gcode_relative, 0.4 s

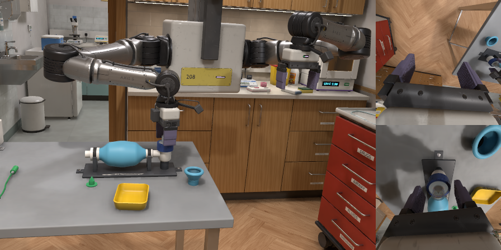R 381 -218 111, 0 0 -100, 99 11 0, 65. L 478 155 301, 0 0 -100, 0 -100 0, 94. Base. Camera 1420 -442 474, -92 26 -29, 26 97 6

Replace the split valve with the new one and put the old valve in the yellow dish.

T1 G91 G1 X0.0 Y0.2 Z-16.5
